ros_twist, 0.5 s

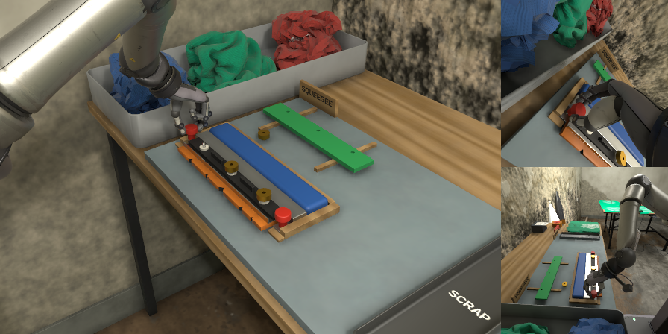R 474 72 64, -2 0 -100, 100 1 -2, 20, tips 12 20 104, 20 52 105, 6 53 106, -8 34 53. Base. Camera 85 -756 582, 44 69 -57, 83 -55 -3

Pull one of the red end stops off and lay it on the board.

twist: {linear: {x: -0.001, y: 0.000, z: 0.014}, angular: {x: 0.00, y: 0.00, z: 0.00}}
gripper: {position: 0.005}
thumb: {thumb_x: 0.000, thumb_y: 0.000, thumb_z: 0.000}
index: {index_x: 0.000, index_y: 0.000, index_z: 0.000}
middle: {middle_x: 0.000, middle_y: 0.000, middle_z: 0.000}
ring: {ring_x: 0.000, ring_y: 0.000, ring_z: -0.007}
cmd_vel: {linear: {x: 0.000, y: 0.000}, angular: {z: 0.000}}
